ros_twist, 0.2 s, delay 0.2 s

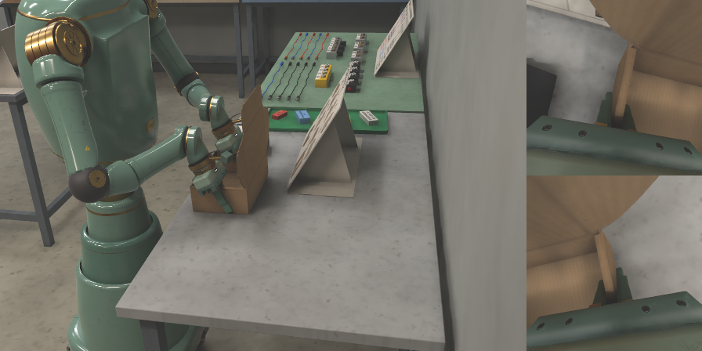R 396 -126 24, 46 -1 -89, -3 -100 -1, 9. L 390 109 23, 45 -2 -89, -2 -100 1, 9. Base. Camera 793 -1443 805, -20 87 -45, 98 20 -4

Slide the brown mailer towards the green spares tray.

right_twist: {linear: {x: -0.001, y: 0.000, z: 0.003}, angular: {x: 0.02, y: -0.01, z: 0.00}}
right_gripper: {position: 0.036}
left_twist: {linear: {x: 0.000, y: -0.004, z: -0.001}, angular: {x: 0.02, y: 0.02, z: -0.03}}
left_gripper: {position: 0.036}
cmd_vel: {linear: {x: 0.000, y: 0.000}, angular: {z: 0.00}}
